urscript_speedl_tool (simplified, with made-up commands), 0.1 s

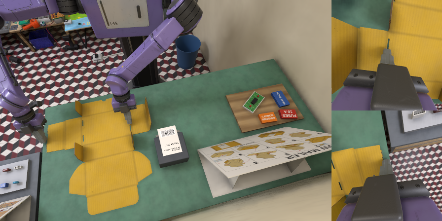R -558 762 257, 9 90 -42, -98 0 -22, 0. L -183 760 344, 7 91 -42, -98 0 -18, 0. Camera 779, -2 89 46, 100 2 0

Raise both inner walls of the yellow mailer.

right: speedl(in_tool([0.000, -0.023, -0.003, 0.00, 0.00, 0.00]), a=5)
right: rq_move(255)
left: speedl(in_tool([0.000, 0.000, 0.000, 0.00, 0.00, 0.00]), a=5)
left: rq_move(255)
